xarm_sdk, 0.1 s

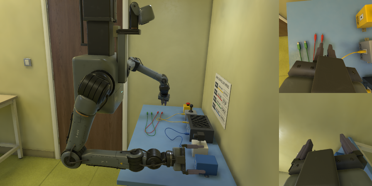R 498 -198 202, 99 10 3, 8 -45 -89, 94. L 325 801 122, 4 57 -82, 97 -23 -11, 17. Base. Camera 321 -1043 720, -12 96 -27, 99 13 2
right.set_servo_cartesian([497.5, -197.9, 202.1, -88.0, -27.1, -85.0])
right.set_gripper_position(850)
left.set_servo_cartesian([324.9, 800.7, 122.2, -172.3, -33.9, 72.2])
left.set_gripper_position(158)
base.move(0.0, 0.0, 0.0)

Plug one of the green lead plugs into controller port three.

right.set_servo_cartesian([497.5, -197.8, 202.2, -88.0, -27.0, -85.0])
left.set_servo_cartesian([307.0, 810.6, 121.0, -176.3, -35.8, 85.5])
base.move(0.1, 0.0, 0.0)
